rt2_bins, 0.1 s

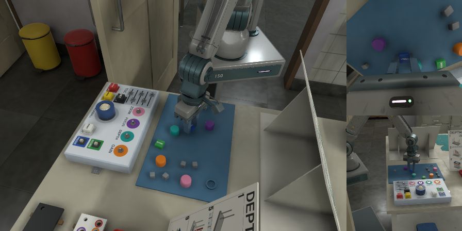R 449 -250 31, 0 0 -100, 65 -76 0, 24. Camera 959 -401 645, -67 12 -73, 17 99 1

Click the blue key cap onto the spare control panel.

0 128 115 137 128 128 102 255
